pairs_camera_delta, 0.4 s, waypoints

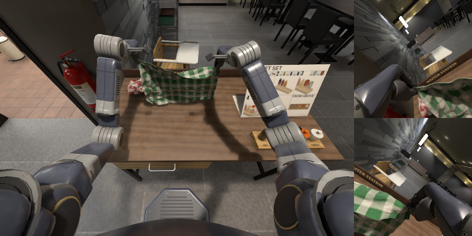R 202 -265 635, 0 22 98, 0 -98 22, 0, tips 14 38 124, 24 46 124, 6 49 125, -10 43 56, -22 42 51. L -187 -279 614, 0 22 98, 0 98 -22, 0, tips 13 -39 125, 24 -47 125, 6 -50 126, -10 -43 56, -22 -42 51. Base. Head 0 54. Camera 1451, 0 -58 -81

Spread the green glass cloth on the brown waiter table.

R: position x=+0 y=+0 z=+0 thumb thumb_x=+7 thumb_y=+42 thumb_z=-25 index index_x=-8 index_y=-20 index_z=-11 middle middle_x=-3 middle_y=-19 middle_z=-13 ring ring_x=+0 ring_y=+0 ring_z=+0 little little_x=+1 little_y=-1 little_z=+1 | L: position x=+0 y=+0 z=+0 rotation rx=+0.1 ry=+0.0 rz=+0.0 thumb thumb_x=+7 thumb_y=-39 thumb_z=-20 index index_x=-6 index_y=+16 index_z=-8 middle middle_x=-1 middle_y=+18 middle_z=-11 ring ring_x=+0 ring_y=+0 ring_z=+0 little little_x=+1 little_y=+1 little_z=+1 | base forward=+0 left=+0 turn_left=+0.0
